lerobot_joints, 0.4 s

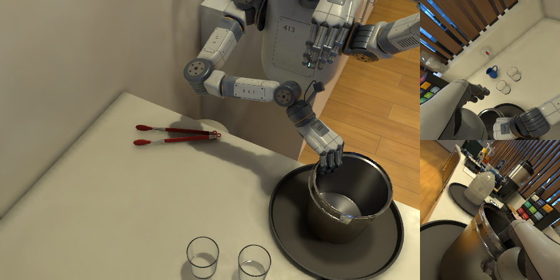R joints 72 7 -78 104 49 -52 28, 370 214 161, 14 31 -94, 31 89 34, 0, tips 15 38 123, 19 53 125, 4 50 123, -12 48 121, -28 53 109. L joints 148 37 -81 99 111 -108 67, 320 97 470, 0 0 -100, -100 0 0, 96, tips 15 12 123, 21 -106 124, 4 -106 125, -13 -107 122, -28 -104 102. Torso joints 609. Camera 1076 233 1032, -56 -30 -77, -47 88 0
{"right_j1.pos": 71.7, "right_j2.pos": 7.4, "right_j3.pos": -77.6, "right_j4.pos": 104.2, "right_j5.pos": 48.8, "right_j6.pos": -51.7, "right_j7.pos": 27.8, "right_grip.pos": 0, "right_thumb_x.pos": 15.0, "right_thumb_y.pos": 37.6, "right_thumb_z.pos": 123.1, "right_index_x.pos": 19.2, "right_index_y.pos": 53.1, "right_index_z.pos": 124.7, "right_middle_x.pos": 3.8, "right_middle_y.pos": 50.3, "right_middle_z.pos": 123.1, "right_ring_x.pos": -12.3, "right_ring_y.pos": 47.6, "right_ring_z.pos": 120.7, "right_little_x.pos": -27.7, "right_little_y.pos": 52.9, "right_little_z.pos": 109.2, "left_j1.pos": 148.2, "left_j2.pos": 36.9, "left_j3.pos": -81.1, "left_j4.pos": 99.3, "left_j5.pos": 111.2, "left_j6.pos": -107.8, "left_j7.pos": 67.2, "left_grip.pos": 100, "left_thumb_x.pos": 15.1, "left_thumb_y.pos": 12.0, "left_thumb_z.pos": 123.1, "left_index_x.pos": 21.1, "left_index_y.pos": -105.7, "left_index_z.pos": 124.2, "left_middle_x.pos": 4.0, "left_middle_y.pos": -106.2, "left_middle_z.pos": 125.3, "left_ring_x.pos": -12.5, "left_ring_y.pos": -106.9, "left_ring_z.pos": 121.5, "left_little_x.pos": -28.1, "left_little_y.pos": -104.4, "left_little_z.pos": 102.2, "t1.pos": 609.1}

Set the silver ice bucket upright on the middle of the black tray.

{"right_j1.pos": 70.2, "right_j2.pos": 7.4, "right_j3.pos": -78.5, "right_j4.pos": 104.4, "right_j5.pos": 46.3, "right_j6.pos": -50.8, "right_j7.pos": 28.1, "right_grip.pos": 0, "right_thumb_x.pos": 10.0, "right_thumb_y.pos": 60.6, "right_thumb_z.pos": 113.1, "right_index_x.pos": 19.6, "right_index_y.pos": 36.2, "right_index_z.pos": 116.7, "right_middle_x.pos": 4.2, "right_middle_y.pos": 47.1, "right_middle_z.pos": 121.3, "right_ring_x.pos": -11.7, "right_ring_y.pos": 44.3, "right_ring_z.pos": 119.1, "right_little_x.pos": -27.3, "right_little_y.pos": 51.1, "right_little_z.pos": 108.5, "left_j1.pos": 148.2, "left_j2.pos": 36.9, "left_j3.pos": -81.1, "left_j4.pos": 99.4, "left_j5.pos": 111.2, "left_j6.pos": -107.8, "left_j7.pos": 67.3, "left_grip.pos": 100, "left_thumb_x.pos": 15.1, "left_thumb_y.pos": 12.0, "left_thumb_z.pos": 123.1, "left_index_x.pos": 21.1, "left_index_y.pos": -105.6, "left_index_z.pos": 124.2, "left_middle_x.pos": 4.0, "left_middle_y.pos": -106.2, "left_middle_z.pos": 125.3, "left_ring_x.pos": -12.5, "left_ring_y.pos": -106.9, "left_ring_z.pos": 121.5, "left_little_x.pos": -28.1, "left_little_y.pos": -104.4, "left_little_z.pos": 102.2, "t1.pos": 609.2}
